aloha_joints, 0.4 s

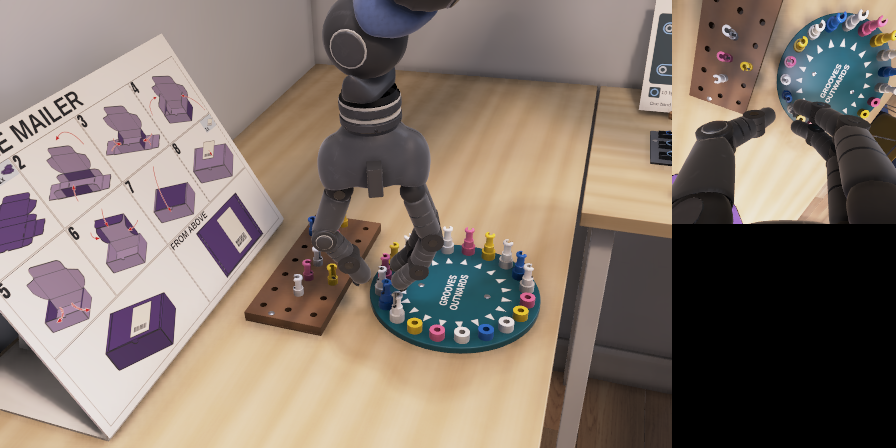R joints 141 19 -127 110 -62 40 -27, 682 -69 79, -2 -6 -100, -94 -35 4, 21, tips 0 -23 177, 15 21 178, -15 21 178. Torso joints 312. Base. Camera 477 541 538, 33 -78 -53, -93 -36 -5
[2.460, 0.327, -2.223, 1.916, -1.074, 0.691, -0.465, 0.14, 0.000, -0.023, 0.177, 0.015, 0.021, 0.178, -0.015, 0.021, 0.178, 0.312, 0.000, 0.000, 0.000]

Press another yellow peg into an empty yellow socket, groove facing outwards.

[2.434, 0.332, -2.235, 1.854, -1.114, 0.663, -1.123, 0.14, 0.000, -0.023, 0.177, 0.015, 0.021, 0.178, -0.015, 0.021, 0.178, 0.312, 0.000, 0.000, 0.000]
